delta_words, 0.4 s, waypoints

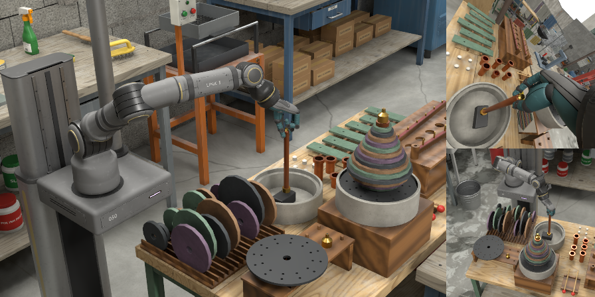R 143 852 1681, 0 100 0, 99 0 15, 1, tips 8 29 105, 20 47 105, 6 38 59. Base. Camera 1089, -2 47 88, 100 4 0

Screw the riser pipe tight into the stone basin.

R right 0 close 1t511517493i497486493m500500500 B500499500
